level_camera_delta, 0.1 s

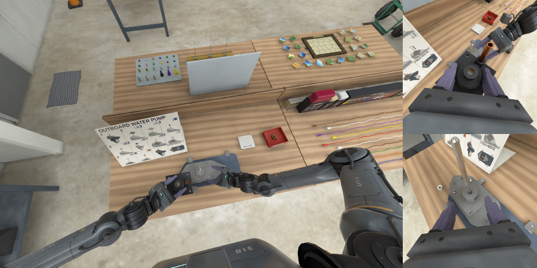R 58 830 84, -72 65 25, 33 0 94, 67. L -103 694 26, 58 64 50, 65 0 -76, 59. Base. Head -12 69. Camera 966, 0 93 36, 100 0 0

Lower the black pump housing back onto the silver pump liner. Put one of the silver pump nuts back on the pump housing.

R540479486 L537499531500500500490 B500500500
